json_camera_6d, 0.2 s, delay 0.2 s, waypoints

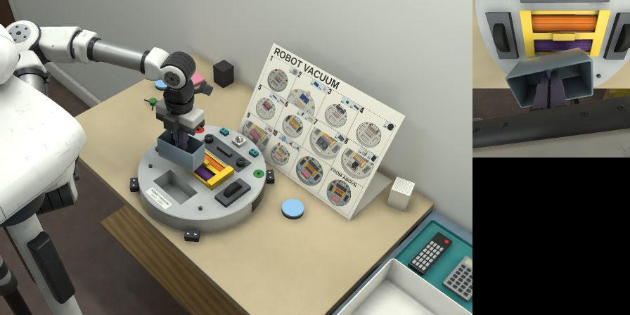R -137 -32 1350, -4 72 69, 84 40 -37, 2. Base. Camera 1906, 0 -70 -72
{"arm": {"position": [-0.137, -0.032, 1.350], "rotation": [0.539, -0.568, 0.622, 0.842, 0.397, -0.366], "gripper": 0.002}, "base": [0.000, 0.000, 0.000]}

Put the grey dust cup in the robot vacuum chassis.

{"arm": {"position": [-0.155, 0.029, 1.343], "rotation": [0.713, -0.453, 0.535, 0.700, 0.512, -0.499], "gripper": 0.000}, "base": [0.000, 0.000, 0.000]}
